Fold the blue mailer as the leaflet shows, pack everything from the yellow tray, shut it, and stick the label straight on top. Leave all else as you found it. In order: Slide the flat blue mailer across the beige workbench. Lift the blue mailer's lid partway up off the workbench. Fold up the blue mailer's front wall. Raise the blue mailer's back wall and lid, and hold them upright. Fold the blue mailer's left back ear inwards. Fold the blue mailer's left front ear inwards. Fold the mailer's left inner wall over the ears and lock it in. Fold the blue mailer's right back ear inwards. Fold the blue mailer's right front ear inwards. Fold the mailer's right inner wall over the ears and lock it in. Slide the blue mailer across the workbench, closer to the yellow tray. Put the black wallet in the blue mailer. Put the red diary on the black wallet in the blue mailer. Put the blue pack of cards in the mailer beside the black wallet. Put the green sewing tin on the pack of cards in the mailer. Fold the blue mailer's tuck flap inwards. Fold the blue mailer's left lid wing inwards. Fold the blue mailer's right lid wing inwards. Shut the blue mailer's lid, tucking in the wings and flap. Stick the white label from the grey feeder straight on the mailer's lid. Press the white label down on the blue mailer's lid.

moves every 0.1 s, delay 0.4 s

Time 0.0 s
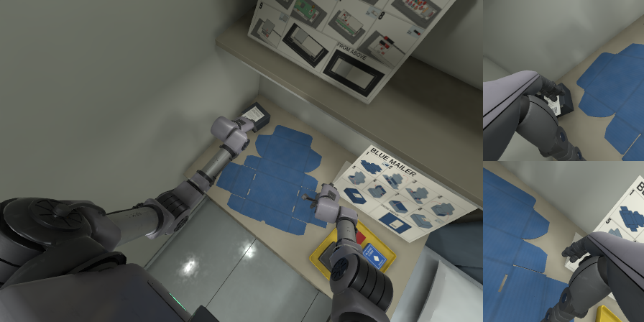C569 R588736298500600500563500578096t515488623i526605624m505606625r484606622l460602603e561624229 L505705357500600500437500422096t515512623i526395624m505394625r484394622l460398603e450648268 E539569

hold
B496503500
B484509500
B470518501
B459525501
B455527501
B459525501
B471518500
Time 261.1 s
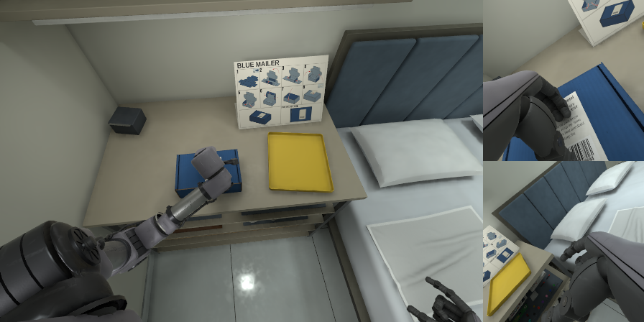C558 R612654248442541570581517557057t515497624i525595626m505543574r489540566l473537560e556642150 L474674355503600499527499404054t508511622i521444621m505441621r489460564l473463557e424651275 E549557

L500490499i500497501
L500476500499499500500i500498500
L497461503
L493456506500498500500i500501500
L489457508500498500500
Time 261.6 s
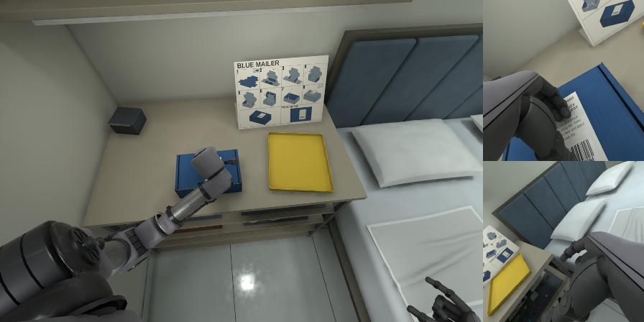C558 R612654248442541570581517557057t515497624i525595626m505543574r489540566l473537560e556642150 L474674355503600499527499404054t508511622i521444621m505441621r489460564l473463557e424651275 E549557

L489464508500498500500
L493478505
L497492502499499500500
hold
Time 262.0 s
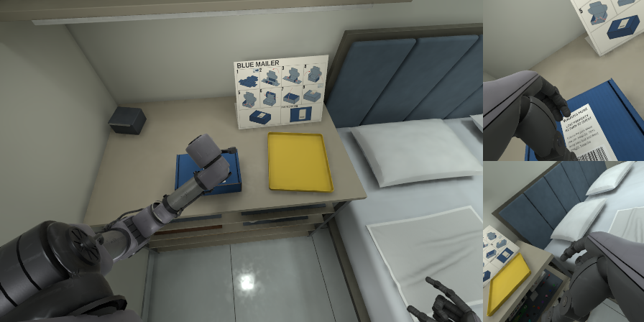C558 R612654248442541570581517557057t515497624i525595626m505543574r489540566l473537560e556642150 L472659356503600499529499404055t508511622i521443621m505441621r489460564l473463557e423648283 E549557

hold
hold
hold
hold
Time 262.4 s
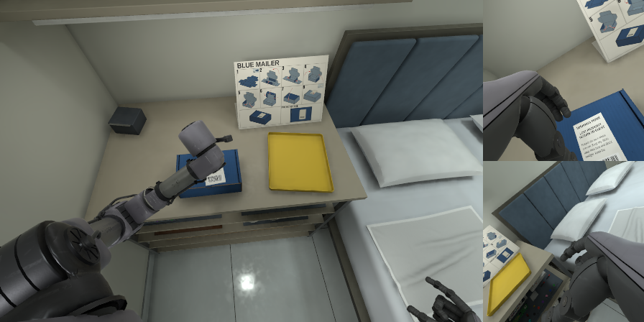C558 R612654248442541570581517557057t515497624i525595626m505543574r489540566l473537560e556642150 L470651358503600499531498405054t508511622i521443621m505441621r489460564l473463557e418643292 E549557

hold
hold
hold
hold
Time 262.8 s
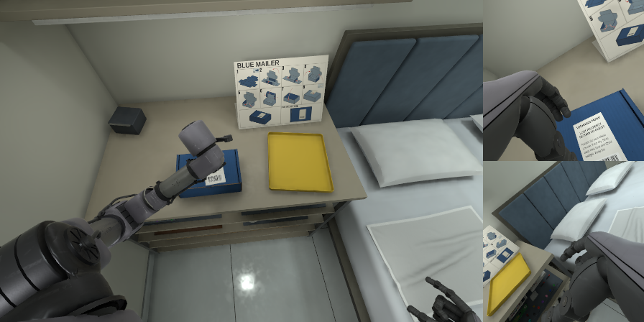C558 R612654248442541570581517557057t515497624i525595626m505543574r489540566l473537560e556642150 L470652358503600499531498405054t508511622i521443621m505441621r489460564l473463557e418643292 E549557

hold
hold
hold
hold
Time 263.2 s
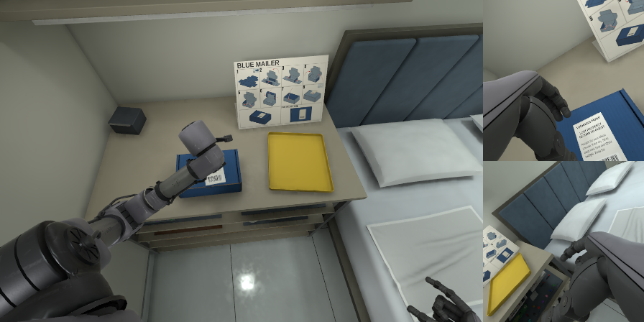C558 R612654248442541570581517557057t515497624i525595626m505543574r489540566l473537560e556642150 L470652358503600499531498405054t508511622i521443621m505441621r489460564l473463557e418643292 E549557

done
